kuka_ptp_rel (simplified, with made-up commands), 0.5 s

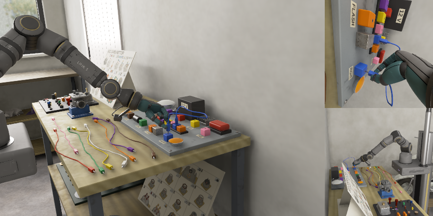R joints -46 54 -51 110 35 -15 -46, 580 -93 66, 20 -77 -60, 97 26 0, 0, tips 13 31 105, 13 49 106, 5 38 54. Torso joints 580. Base. Camera 139 -911 378, 45 85 -26, 88 -48 -6

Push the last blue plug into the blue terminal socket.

PTP_REL {A1 -0.10, A2 0.10, A3 0.00, A4 0.04, A5 0.10, A6 -0.04, A7 0.05}
GRIP(0.0)
SET_thumb({thumb_x 0.9, thumb_y 4.2, thumb_z -1.9})
SET_index({index_x 1.2, index_y -4.0, index_z -2.4})
